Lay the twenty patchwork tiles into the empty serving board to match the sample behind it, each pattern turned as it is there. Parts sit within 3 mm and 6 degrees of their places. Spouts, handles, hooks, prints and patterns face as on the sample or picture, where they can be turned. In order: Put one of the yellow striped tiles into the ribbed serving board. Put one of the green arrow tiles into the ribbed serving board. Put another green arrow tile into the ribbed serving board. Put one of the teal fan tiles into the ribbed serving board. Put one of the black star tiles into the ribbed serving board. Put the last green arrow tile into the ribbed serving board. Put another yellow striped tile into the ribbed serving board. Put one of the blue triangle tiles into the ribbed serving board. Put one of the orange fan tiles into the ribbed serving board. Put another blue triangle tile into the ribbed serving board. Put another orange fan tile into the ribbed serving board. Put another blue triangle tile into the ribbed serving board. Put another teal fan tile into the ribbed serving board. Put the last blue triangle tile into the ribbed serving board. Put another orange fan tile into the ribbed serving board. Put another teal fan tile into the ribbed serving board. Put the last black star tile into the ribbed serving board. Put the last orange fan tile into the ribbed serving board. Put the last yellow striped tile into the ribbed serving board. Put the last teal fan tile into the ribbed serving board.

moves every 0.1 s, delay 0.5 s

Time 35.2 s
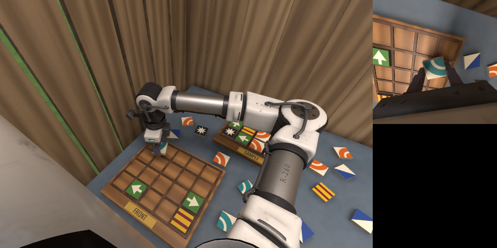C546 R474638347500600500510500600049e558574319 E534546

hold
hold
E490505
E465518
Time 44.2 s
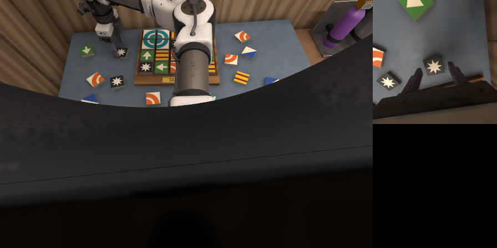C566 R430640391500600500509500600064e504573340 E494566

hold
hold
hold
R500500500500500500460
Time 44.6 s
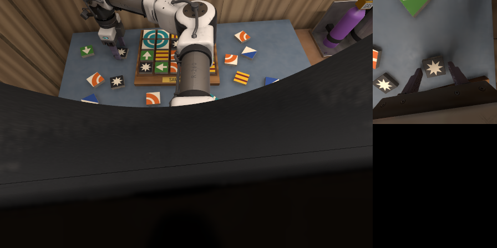C566 R431645391500600500509500600064e505575340 E494566

R500500500500500500460
R500500500500500500460
R500500500500500500460
R500500500500500500490
R500500500500500500490
R500495500500500500490
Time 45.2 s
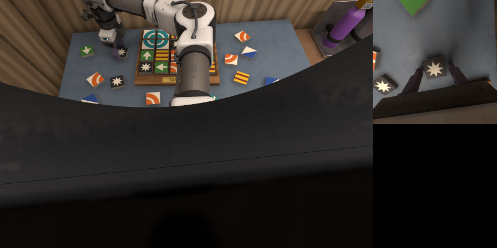C566 R431645391500600500509500600064e504575340 E494566

R500487500
R500479496500499500500
R499475489
R497475478500499500500e510489499
R495479467500498500500e514491498
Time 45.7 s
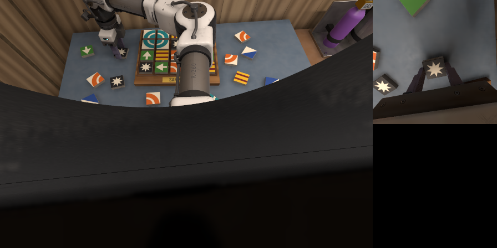C566 R431645391500600500509500600049e504575340 E494566

R494485456e518494497
R493489447499498500500e517493497
R492494441499498500500
R492498440499498500500
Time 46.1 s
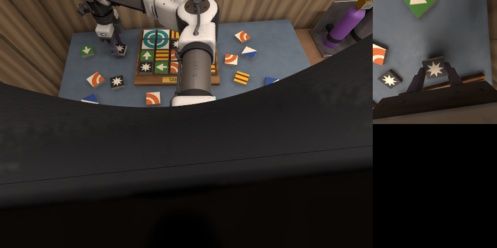C566 R430637388500600500508500600049e507570339 E494566

R491500440500498500500
R491501440500498500500
R491501439499498500500
R492501439499498500500
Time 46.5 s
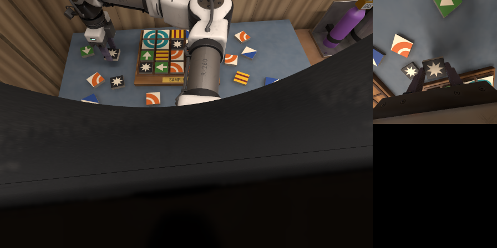C566 R428631370500600500505500600049e513568338 E494566

R492500439499498500500
R492500440499497500500
R491500440
R491501440500498500500e475501503
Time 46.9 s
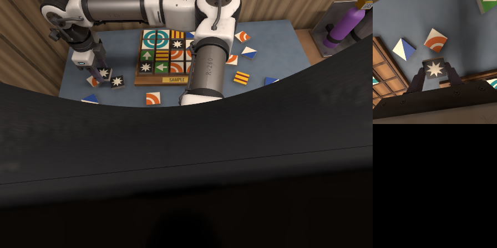C566 R425631348500600501502499600049e515566338 E494566

R491500439500498500500
R491500439499498500500
R491500440499498500500
R491500440499498500500
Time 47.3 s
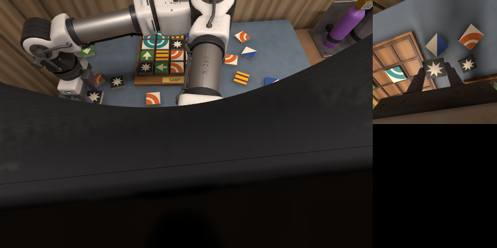C566 R422631324500600500499500600049e511565339 E494566

R492501441500497500500
R492502444
R494504452500498500500e457505493
R495506462499498500500e466506493
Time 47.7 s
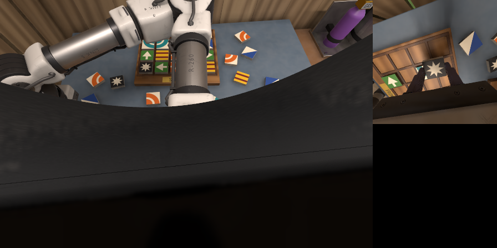C566 R418630297500600500496500600049e495564340 E494566

R496507473499498500500e475505494
R497508483e484505496
R499507491500499500500
R500506497
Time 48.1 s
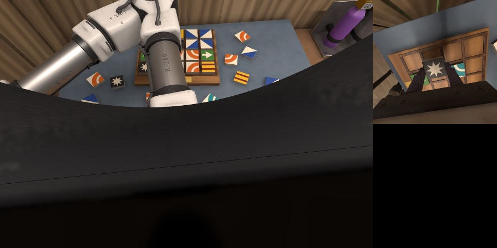C566 R415631274500600501493499600049e476564337 E494566

R500503499
R500502500
R500501500
hold
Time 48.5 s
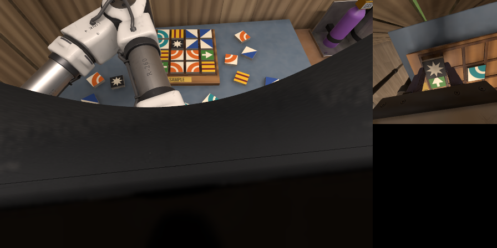C566 R414633264500600500491500600049e469565335 E494566

hold
hold
R500504500
R500508501
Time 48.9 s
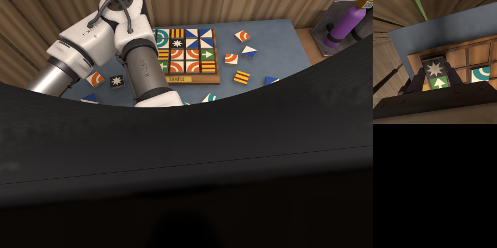C566 R414635264500600500491500600049e468566335 E494566

R500510500
R500509500
R500508500
R500506500
R500503500
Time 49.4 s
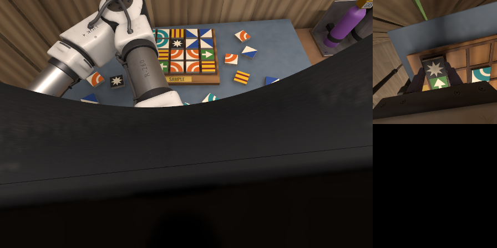C566 R414636264501600500491500600049e468567335 E494566

R500503500
hold
hold
R500503500500500500515
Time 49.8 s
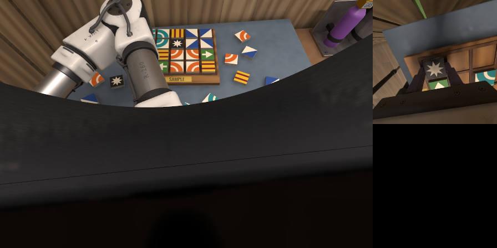C566 R414639264500600500491500600049e468568335 E494566

hold
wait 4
R500497500
R500492500
R500487504500502501500
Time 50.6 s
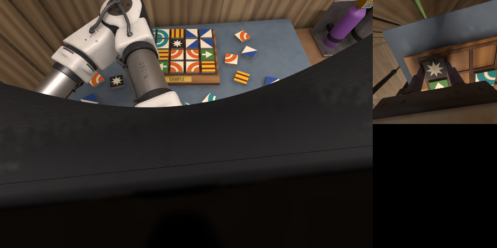C566 R414640264500600500491500600064e468569335 E494566

R499484511500505500500
R497484522500509500500
R495486534500513500500
R494490545500515500500
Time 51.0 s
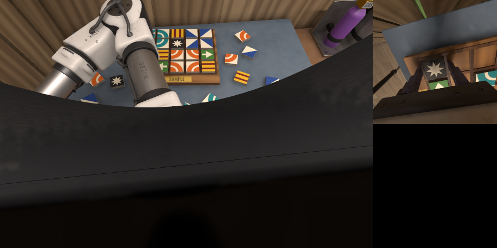C566 R414639264500600500491500600064e468568335 E494566

R493492553500515500500
R491495558500515500500
R491498561500516500500
R491500561500516500500
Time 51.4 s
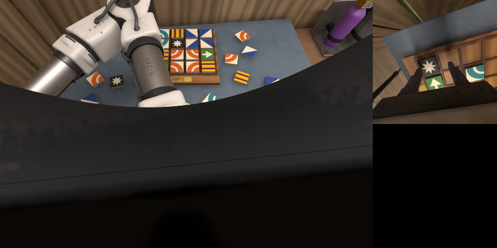C566 R413633269500600500499500600064e472565336 E494566

R492500560501515500500e517505502
R492500560501515500500e514505502
R491500560500515500500
R491500560500515500500
